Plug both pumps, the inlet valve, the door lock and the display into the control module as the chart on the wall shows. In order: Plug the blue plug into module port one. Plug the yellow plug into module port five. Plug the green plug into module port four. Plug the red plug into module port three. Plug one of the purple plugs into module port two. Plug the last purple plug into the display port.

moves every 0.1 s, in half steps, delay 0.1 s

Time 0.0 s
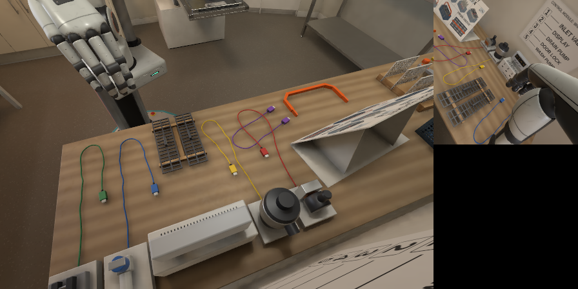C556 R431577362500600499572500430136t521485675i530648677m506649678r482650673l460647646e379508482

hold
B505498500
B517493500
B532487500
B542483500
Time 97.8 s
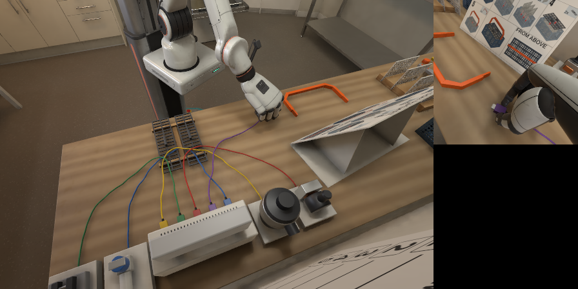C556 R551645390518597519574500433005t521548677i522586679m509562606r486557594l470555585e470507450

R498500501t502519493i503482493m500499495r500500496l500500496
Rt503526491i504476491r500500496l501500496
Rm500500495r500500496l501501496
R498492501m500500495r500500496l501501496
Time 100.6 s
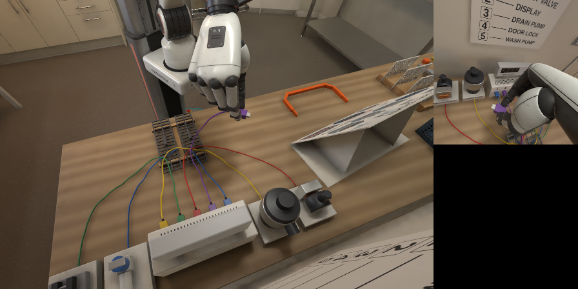C556 R511585333525596492467501406003t521549676i522584678m510564589r486560580l469559572e459505465

R434486434499534503500
R434486432499534503500
R434488434499534503500
R434490434499536503500
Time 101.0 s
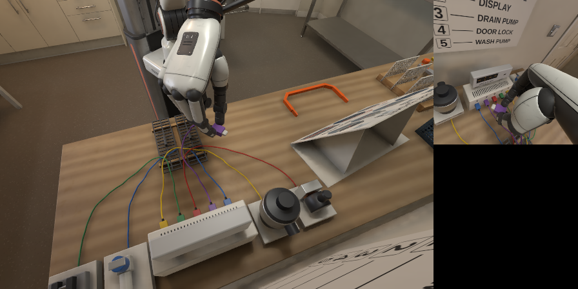C556 R495581316522597486442501419003t521549676i522584678m510564589r486560580l469559572e463506452

R435500436499536503500
R436524442499538503500
R438548455499538503500
R447568468499538503500
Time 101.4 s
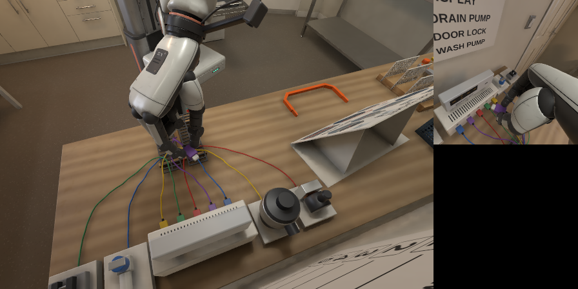C556 R483584305517597481424501435003t521549676i522584678m510564589r486560580l469559572e465508443

R453578476498536501500
R458584478498534501500
R464574471499532503500
R478556455499526503500
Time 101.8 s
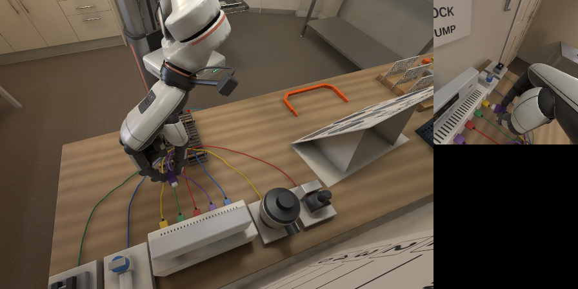C556 R472600298512596477410501457003t521549676i522584678m510564589r486560580l469559572e467512431

R492536444501518502500t505524492r500501499
R505514446
R511500459
R510494475498500501500
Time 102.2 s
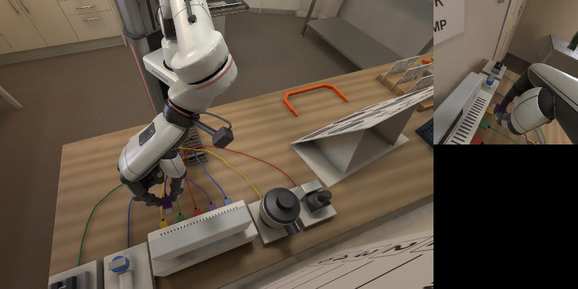C556 R471607287509597476406500467003t522549676i522584678m510564589r486561579l469559572e470521416

R507494488
R503496496
hold
hold
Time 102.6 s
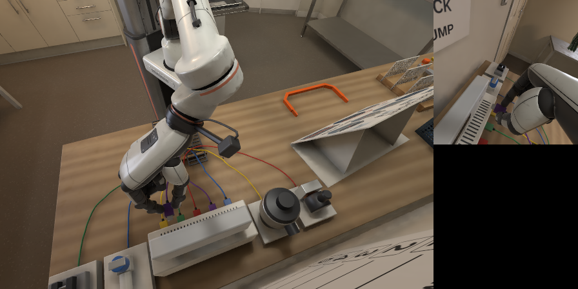C556 R472606284508597476406500467003t522549676i522584678m510564589r486561579l469559572e472523413

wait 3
R499496503
R500496504t503525491
hold
hold
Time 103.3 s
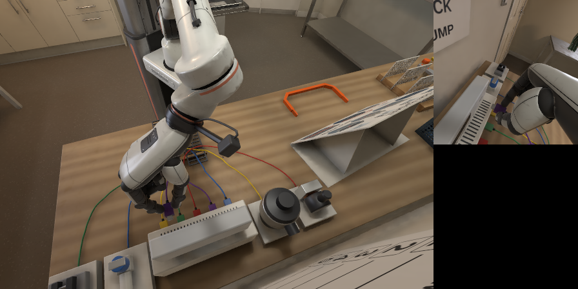C556 R472606284508597476406500467003t522549676i522584678m510564589r486561579l469559572e472523413

hold
R501496493
R504496485t503526490i504475490
R504496480
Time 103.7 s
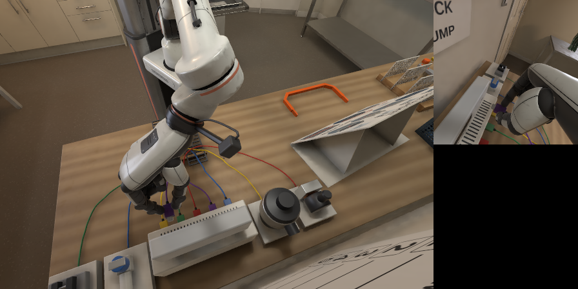C556 R473606282508597476406500467003t522549676i522584678m510564589r486561579l469559572e472524412

R504496480499502498500
R503496483
R506498484
R505498487
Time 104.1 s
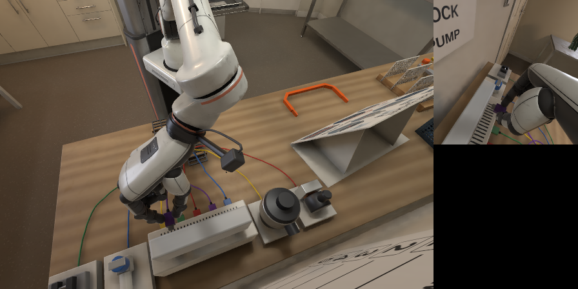C556 R474606278509597476405501468003t522549676i522584678m510564589r486561579l469559572e473527409

R503498492
R502496495
R502496495
R504498494500504500500
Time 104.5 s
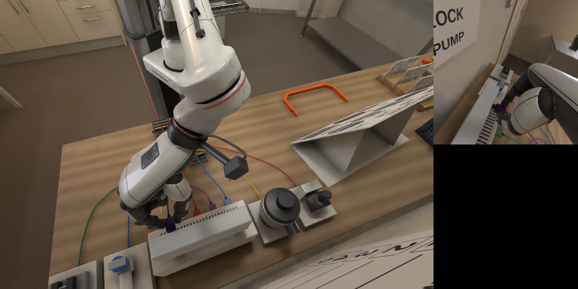C556 R474606276509597476405501468003t521549676i522584678m510564589r486561579l469559572e473529406

R505500493500508500500
R507500492500512500500
R508500489498512501500
R509502487498510501500
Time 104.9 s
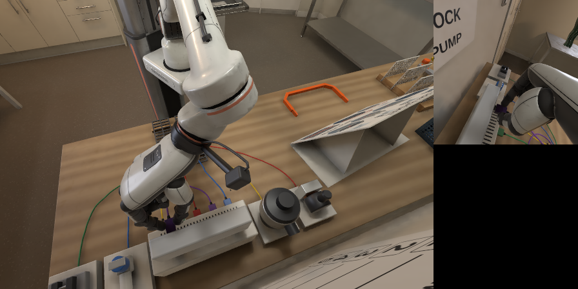C556 R475605275507597475403501475003t519550676i522584678m510564589r486561579l469559572e475532403

R510504488500506500500t508525491i505474490
R509502487
R507502488500498500500
R505500488497496499500t506525492
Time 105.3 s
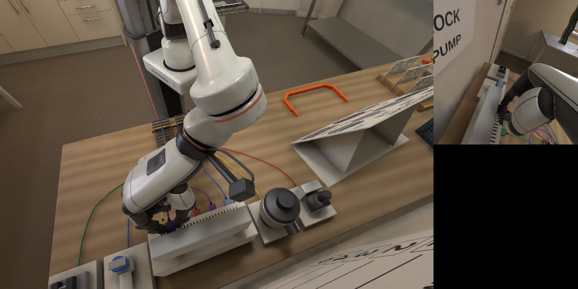C556 R476606273506597475402501479002t517551675i523585678m510564589r486561579l469559572e476536400

hold
hold
hold
R504502498500498500500t504512497i501486496
R502502504t501500500i500499500
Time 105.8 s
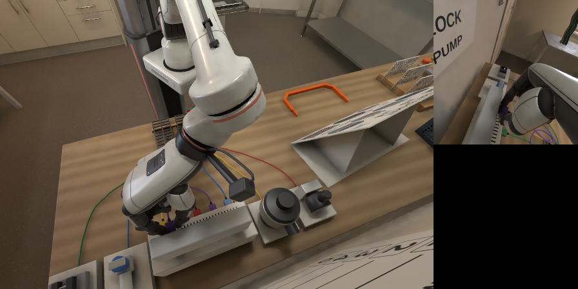C556 R476605273506597475402501478002t515551675i523585678m510564589r486561579l469559572e476536400

R500500504t500499500i500501500
R500496504t500499500i500501500
R499486507t500498499i500501499
R497474512i500502499
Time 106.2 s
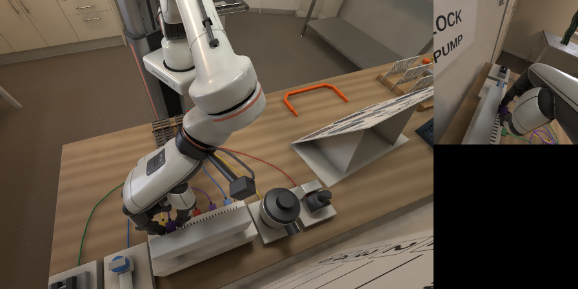C556 R476605273507597475403501478005t515549676i523588679m510564589r486561579l469559572e476535401

R491462527t502490500i499508499m500497504r500498505l501498505
R485458543t504485501i499513500m500499505l500498504
R477464567t504485501i499512500m499499510r500498509l501498508
R471474587t503490501m499499510r500498507l500499505
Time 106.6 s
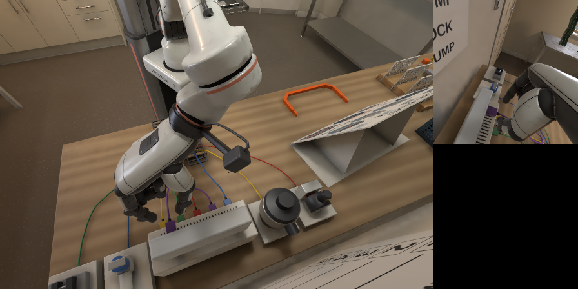C556 R474598280507596474403501477022t518537676i522599678m510563594r486559584l469557576e474529406

R469484591m499500508r500499507
R472490583m500500503r500500503l500500502
R477494567t501500500m500500503r500500503l501499503
R482496555t501500500l501500502
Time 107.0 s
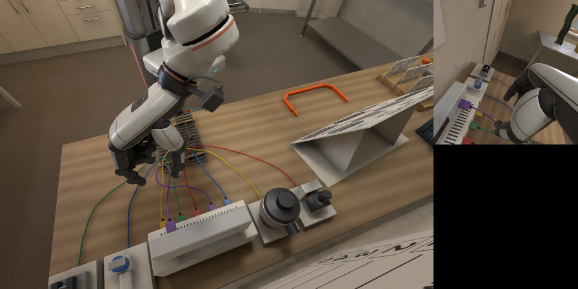C556 R467595298507596474403501477031t520530676i522603678m509562603r486558592l469556582e469516424

R487496537l501500502
R493498521
R495498509
Rl500500501
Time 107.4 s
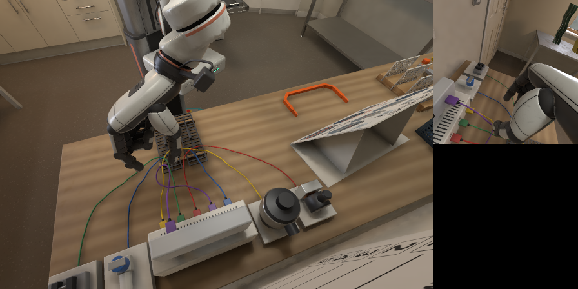C556 R465595305507596474403501477031t521530676i522603678m509561605r486557594l470556584e467512431

hold
hold
hold
hold
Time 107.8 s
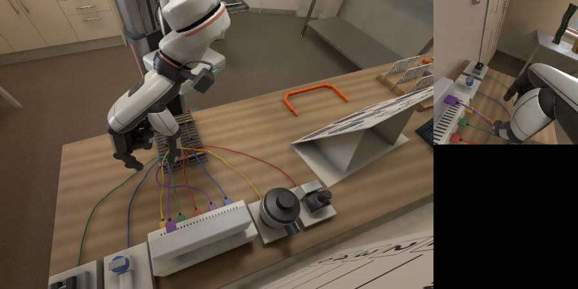C556 R465595305507597475403501478031t521530676i522603678m509561605r486557594l470556585e467512431

hold
hold
hold
hold
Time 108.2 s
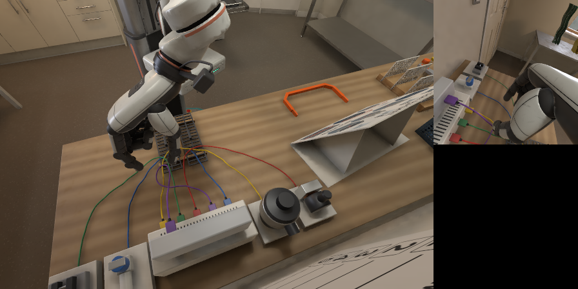C556 R465595305507597475403501478031t521530676i522603678m509561605r486557594l470556585e467512431

hold
hold
hold
hold
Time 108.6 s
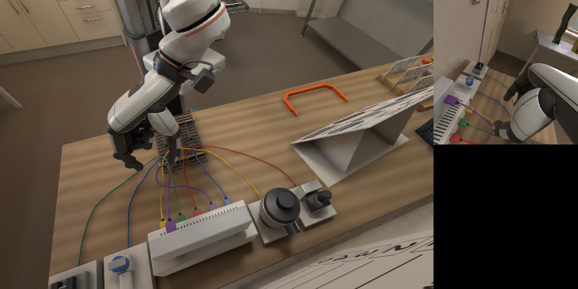C556 R465595305507597475403501478031t521530676i522603678m509561605r486557594l470556585e467512431

done
